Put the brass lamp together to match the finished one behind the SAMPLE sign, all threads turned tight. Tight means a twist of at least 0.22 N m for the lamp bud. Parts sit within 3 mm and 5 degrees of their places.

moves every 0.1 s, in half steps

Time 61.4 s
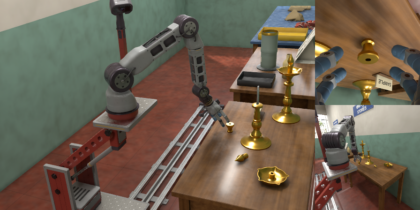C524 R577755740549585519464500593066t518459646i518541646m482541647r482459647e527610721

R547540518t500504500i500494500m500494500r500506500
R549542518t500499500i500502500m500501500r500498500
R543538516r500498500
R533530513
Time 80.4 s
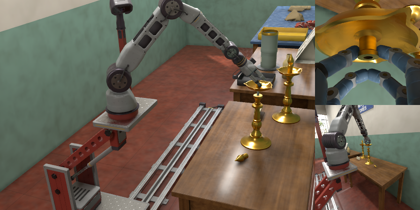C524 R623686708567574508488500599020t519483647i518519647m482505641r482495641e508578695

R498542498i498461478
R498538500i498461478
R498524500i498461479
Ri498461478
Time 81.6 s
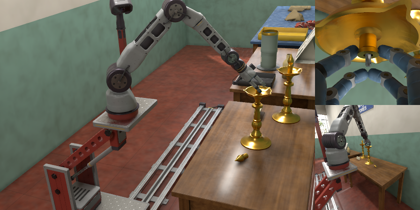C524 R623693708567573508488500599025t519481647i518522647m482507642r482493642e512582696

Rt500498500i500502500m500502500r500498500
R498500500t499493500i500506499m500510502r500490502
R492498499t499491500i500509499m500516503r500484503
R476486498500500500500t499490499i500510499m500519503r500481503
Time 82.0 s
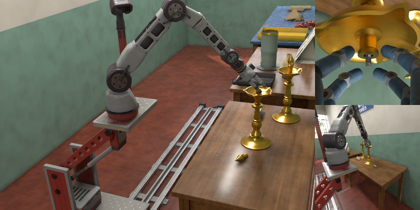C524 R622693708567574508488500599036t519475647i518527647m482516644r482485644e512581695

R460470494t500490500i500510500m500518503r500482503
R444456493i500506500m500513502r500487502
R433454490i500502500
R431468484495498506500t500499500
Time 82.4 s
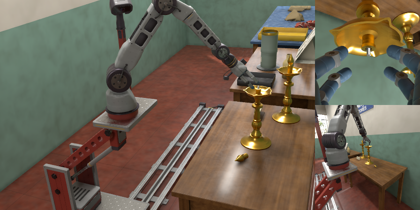C524 R608683706567574508488500599054t519465647i518535646m482534647r482466647e501572694

R436490474491494511500
R441512463486490517500r500499500
R442526455484488521500
R448542449484486527500
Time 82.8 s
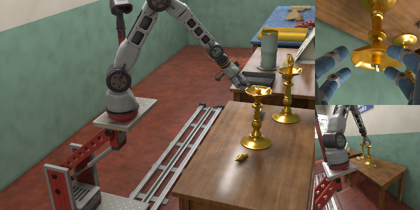C524 R595687698557582504480509598054t519465647i518535646m482534647r482466647e494568691

R455556444483484529500
R471572441483482531500
R489586443485484531500
R503594448489484531500
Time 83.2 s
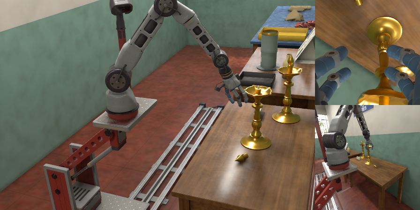C524 R590704685536593500465513593054t519465647i518535646m482534647r482465647e502573687

R508596451491484529500
R510596451491484529500
R512598455491484529500
R510598457491484529500
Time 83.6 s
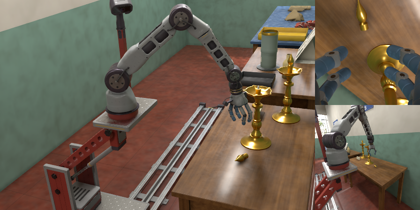C524 R591725675515599498451509587054t519465647i518535646m482534647r482465647e519589682

R508600457493482530500
R507598461496484528500
R505598464496486524500
R504582476496488518500
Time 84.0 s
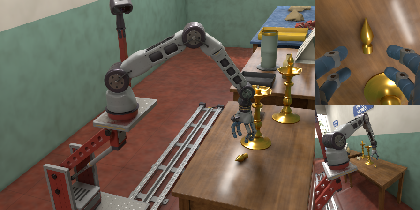C524 R592744667497600495441502581054t519465647i518535646m482534647r482465647e533610677

R501562486499494510500
R500536496500498504500
R500516498
hold
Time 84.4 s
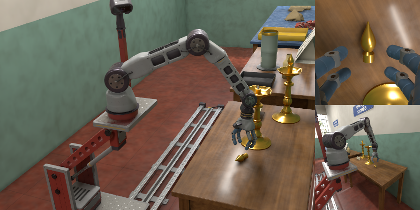C524 R592753666492600495439499579054t519465647i518535646m482534647r482465647e537618676

hold
R502522504
R501546506500502498500
R502566504
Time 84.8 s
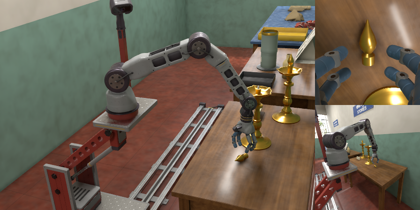C524 R592760666493600495439500580054t519465647i518535646m482534647r482465647e539622676

R502572504
R502564504
R502546502
R502524500
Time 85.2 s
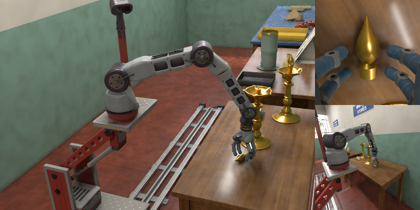C524 R593772667493600495439500580054t519465647i518535646m482534647r482465647e542633676

hold
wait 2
Rt500502500i500498500m500498500r500502500
Rt500506500i500495500m500495500r500505500
Rt500509500i500492500m500491500r500509500
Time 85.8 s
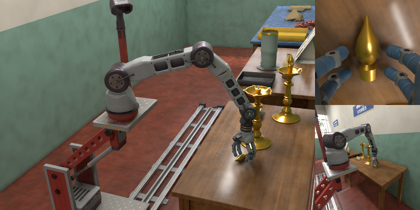C524 R593772667493600495439500580050t519467647i518534646m482533647r482467647e542634676

Rt500510500i500490500m500489500r500511500
Rt500511500i500489500m500488500r500512500
Rt500506500i500488500m500493500r500511500
Rt500500499i500501500m500494500r500505500
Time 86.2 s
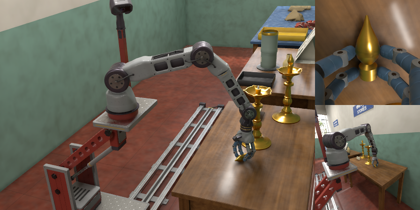C524 R593772667493600495439500580032t519477648i518525647m482521647r482480647e542633676

Rt500507498i500493498m500493498r500506498
Rt500518494i500478492m500479492r500519492
Rt500526489i500465484m500467483r500531484
Rt500528487i500461480m500463479r500535480
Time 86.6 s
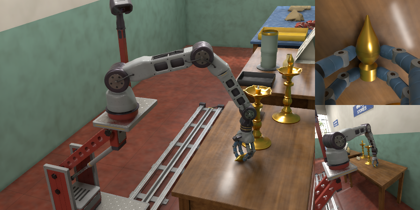C524 R593772667493600495439500580030t519478647i518524647m482519647r482482646e542634676

Rm500464480r500534481
Ri500462481r500534482
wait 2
R500476500
R500448500498504498500
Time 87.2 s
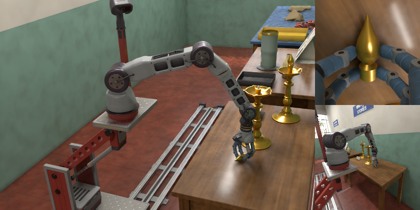C524 R593771667493600495439500580029t518479646i518524647m482519646r482482646e542632676

R504418504501522492500
R505402508503542484500
R503398512504560478500
R501404514506570474500
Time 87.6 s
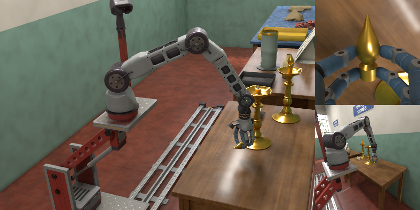C524 R594752669503600497465504593029t518479646i518524647m482519646r482482646e535614677

R501408516508572473500
R499406516511572471500
R496406518513570471500
R494404518517568469500
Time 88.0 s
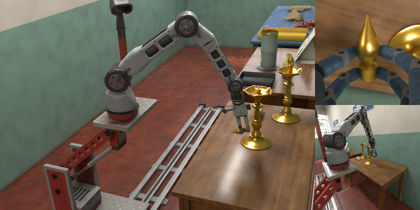C524 R594732672524597497518498598029t518479646i518524647m482519646r482482646e524595679

R494406520521566468500
R494410520523564468500
R494416518527562470500
R492420517529558470500
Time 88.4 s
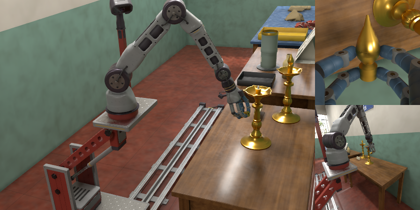C524 R593712676545589497558473576029t519479646i518524647m482519646r482482646e510580682

R495430516529550472500
R499444516526540476500
R501454514526534480500
R501454516530534479500
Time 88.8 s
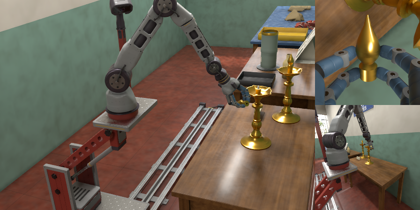C524 R593699679560580497572448547029t518479646i518523646m482519646r482482646e501572684

R504448520538540473500
R510446525547544470500
R517448530555542469500
R523454534561538467500
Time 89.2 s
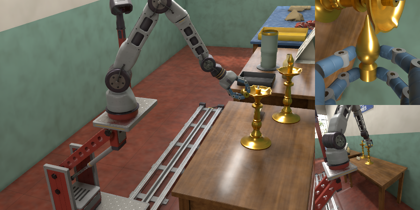C524 R596688684575566501566425503029t518479646i518523646m482519646r482482646e496568685

R527462538563536469500
R531470541567532470500
R535476539569528472500
R539482540571524472500
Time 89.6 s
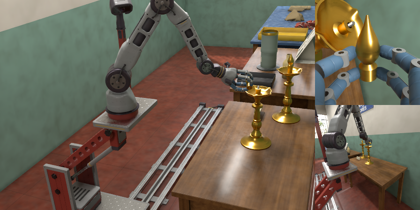C524 R602681692588547507545422456029t518479646i518523646m482519646r482482646e499571688

R541484540571520472500
R539490540573518474500
R539490538574516476500
R539494536572512476500
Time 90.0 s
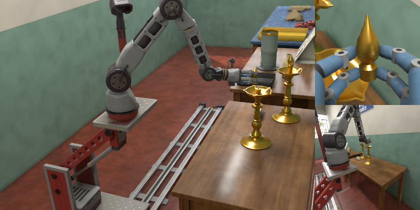C524 R612677702597521513521457412029t518479646i518523646m482519646r482482646e510579692

R533500531568508478500
R528510527558506481500
R519520518541504486500
R509524511523502492500
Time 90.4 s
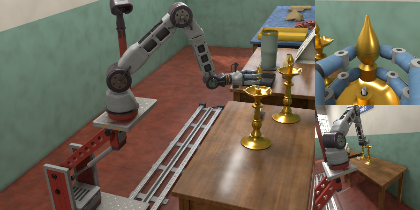C524 R618679708599502513513495401029t518479646i518523646m482519646r482482646e520590696

R504514502510502497500
R502502502502500498500
R500498500
hold
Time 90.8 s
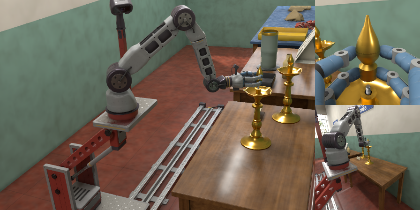C524 R619681708599500513513499401029t518479646i518524646m482519646r482482646e522593697

hold
hold
R498502500
R496506502502502500500
R496508502
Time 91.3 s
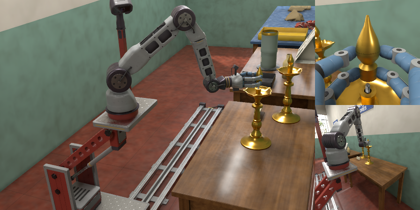C524 R618681708599500512512499401029t518479646i518524646m482519646r482482646e522593697

R498508502t500527488i500461480m500465481r500533483
R498510500
R500510500
R500512500
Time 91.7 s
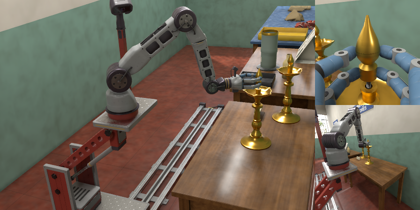C524 R618683708599500512512500401029t518479646i518523646m482519646r482482646e524595697

R500512500
R500510500
R500508500
R500508500
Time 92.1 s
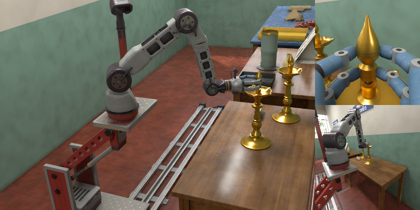C524 R618686708599500512512500401029t518479646i518523646m482519646r482482646e525597697

R500510500
R500510500
R500506500
R500498500
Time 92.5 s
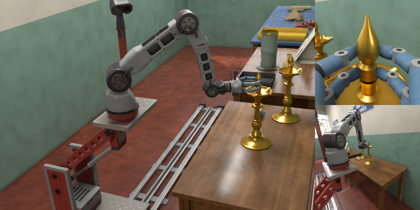C524 R618688708599500512512500401029t518479646i518523646m482519646r482482646e526598698

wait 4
R502498502500500502500
R502500502t500522491i500468485m500471486r500527487
Rt500509497i500487496m500488496r500511496
Rt500499500i500500501m500500501r500500501
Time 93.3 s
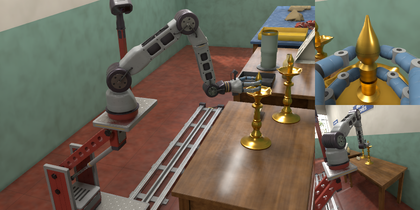C524 R618688708599500512512500401031t518478647i518525647m482520647r482481646e526598698

Ri500501500m500501500r500499500
Rt500499500
Rm500500499r500500499
Rt500498500i500501500m500501500r500498500
Rt500494500i500505500m500507500r500491500
Rt500490500i500510500m500512500r500487501
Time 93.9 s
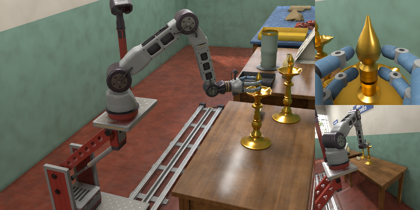C524 R618688708599500512512500401038t518474647i518528647m482523647r482478646e526598698

Rt500493500
Ri500504500m500506500r500494500
Ri500499500
R500500500500500502500
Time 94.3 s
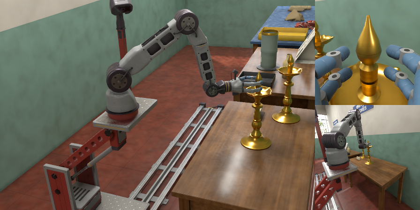C524 R618688708599501512512500401051t518467647i518534647m482533647r482467647e526598698

R498496500499500514500
R496492500498500528500
R494488499495500538500
R496486498494500546500
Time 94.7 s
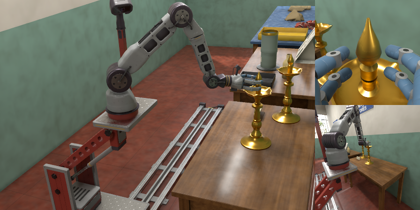C524 R617687708597522511512500401050t518467647i518534647m482533647r482467647e519589697

R498484500493500554500
R500484500493500560500
R502482500493500562500
R502482498490500563500
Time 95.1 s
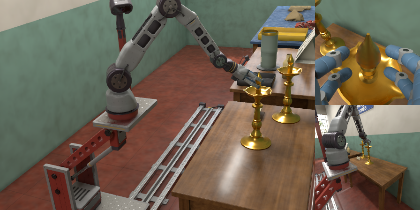C524 R617685708582556510512500401050t518467647i518534647m482533647r482467647e506576695

R504486498477484558500
R506488501462462549500
R508492497454448546500
R510492497454434548500
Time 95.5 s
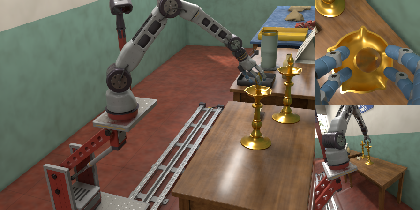C524 R618682708549587505543481412050t518467647i518533647m482533647r482467647e507577695

R512492499457424550500
R512496501465416551500
R512498503472412548500
R510500503480410542500
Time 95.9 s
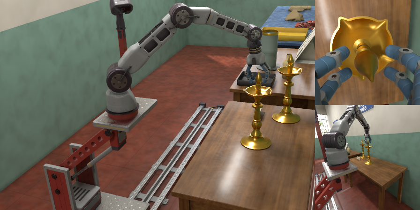C524 R620681708513599501592488462050t518467647i518533647m482533647r482467647e520590696

R506502505487410535500
R502504502492408521500
R500502502497408508500
R500500500500408502500
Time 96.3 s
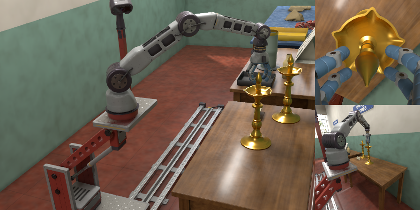C524 R620681708500600499596500529050t518467647i518533647m482533647r482467647e528601698

R500502500500408500500
R500500500500408500500
R500500500500408500500
R500502500500408500500
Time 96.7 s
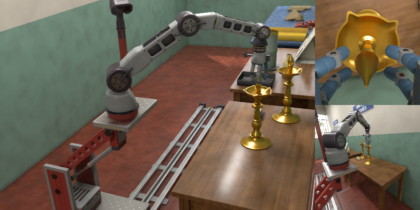C524 R620682708501600499555500584050t518467647i518533647m482533647r482467647e528600698

R500500500500410500500
R500500500500410500500
R500500500502408500500
R500500500502408500500
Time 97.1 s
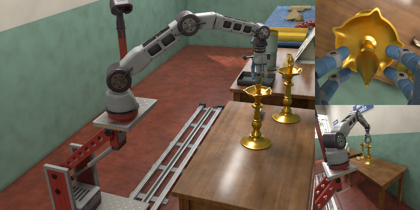C524 R620682708501600500490500599050t518467647i518533647m482533647r482467647e527600698

R500500500500408500500
R500500500500408500500
R500500500500408500500
R500500500500408500500
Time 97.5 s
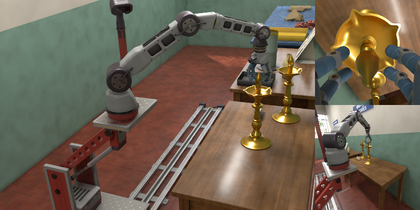C524 R620682708501600501429500570050t518467647i518533647m482533647r482467647e527600697

R500500500500408500500
R500500500500408500500
R500500500500414500500
R500500500500446500500
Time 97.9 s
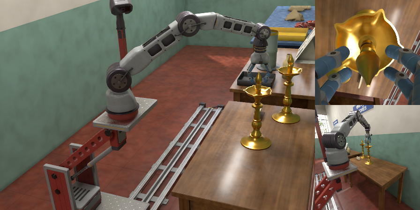C524 R620681708500600501401500513050t518467647i518533647m482533647r482467647e528600697

hold
hold
hold
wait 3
R500500498
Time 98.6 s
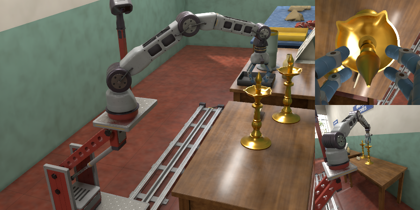C524 R620682708500600501401500510050t518467647i518533647m482533647r482467647e528601697

hold
hold
hold
R500500502498502500500t500504500i500496500m500496500r500503500
R500500504498504500500t500507500i500493500m500493500r500507500
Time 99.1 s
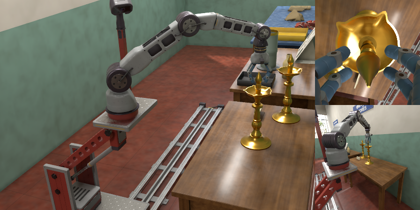C524 R620682708500600500401500512046t518469647i518532647m482532647r482469647e528601697

R500502504498504500500t500510500i500490500m500490500r500510500
R500502502t500511500i500489500m500489500r500511500
Rt500511500i500488500m500489500r500511500
Rt500505500i500494500m500495500r500505500
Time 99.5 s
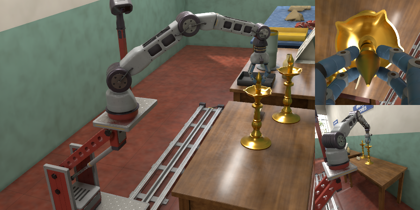C524 R620682709500600500401500513021t518482647i518519647m482519647r482481647e528601698

Rt500505500i500494500m500494500r500505500
R500500500500508500500t500505498i500493497m500494498r500505498
R500500500500546500500t500511495i500484493m500486494r500514494
R500500500500586500500t500512495i500483493m500487494r500513494
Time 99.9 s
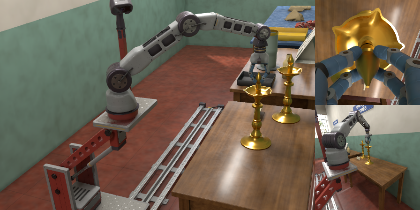C524 R620682709500600500407500535014t518486646i518516646m482513645r482487645e528601698

R500498502500606500500t500510496i500483493m500486494r500513495
R500496502500610500500t500512495i500480492m500484493r500515494
R500496502500612500500t500515494i500478490m500482492r500519492
R500496502500612500500t499517492i500476489m500480490r500521490
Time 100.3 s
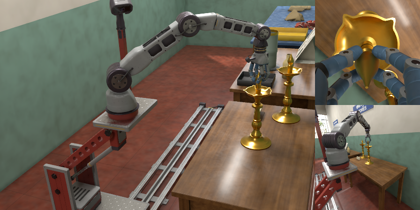C524 R620682709500600500463500593012t519486646i518514646m482512645r482487645e528601698

R500496502500610500500t499518491i500475487m500479489r500523488
R500496502500610500500
R500496502500612500500i500477488m500480490r500522489
R498496502500612500500t499517492i500477489
